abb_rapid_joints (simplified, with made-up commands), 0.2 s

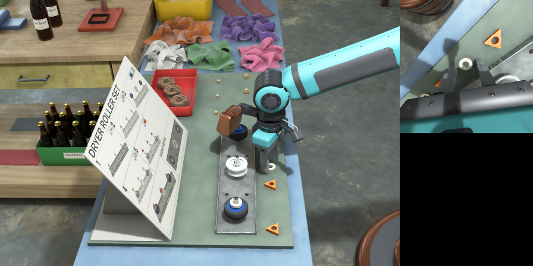R joints -6 -6 119 0 66 26, 567 51 33, 0 0 -100, 34 94 0, 42. Camera 453 1031 882, 23 -76 -60, -97 -24 -7
MoveAbsJ [-5.8,-5.7,119.3,0.0,66.3,25.9], v10, fine, tool0;
g_MoveTo 41.8;

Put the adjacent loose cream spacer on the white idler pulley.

MoveAbsJ [-5.7,-5.6,119.9,0.0,65.5,25.8], v40, fine, tool0;
